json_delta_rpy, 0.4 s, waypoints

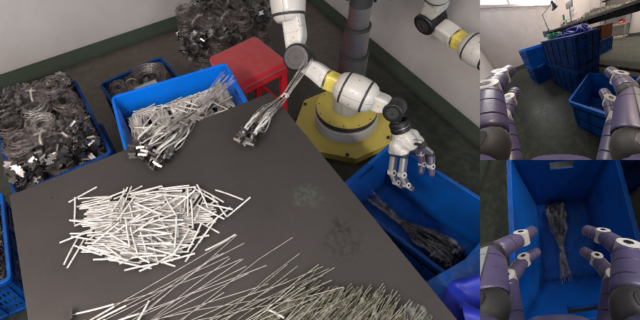R 626 344 367, 37 42 -83, 76 -65 1, 102, tips 30 -64 235, 29 64 235, -29 64 235, -29 -64 235. L 465 717 594, 100 3 -6, 2 -97 -23, 202, tips 29 117 235, 29 -117 234, -29 -117 234, -29 117 234. Camera 1919 19 1966, -60 -23 -77, -25 96 -9

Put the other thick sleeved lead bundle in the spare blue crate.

{"right": {"position": {"x": -41.6, "y": -74.4, "z": 114.5}, "rotation": {"roll": 6.1, "pitch": -6.4, "yaw": -8.0}, "grip": 0.63, "thumb": {"thumb_x": 0.0, "thumb_y": -12.2, "thumb_z": -0.1}, "index": {"index_x": 0.0, "index_y": 12.7, "index_z": -0.2}, "middle": {"middle_x": 0.0, "middle_y": 13.3, "middle_z": -0.2}, "ring": {"ring_x": 0.0, "ring_y": -13.3, "ring_z": -0.2}}, "left": {"position": {"x": -0.1, "y": 0.1, "z": 0.0}, "rotation": {"roll": 0.0, "pitch": 0.1, "yaw": 0.1}}}
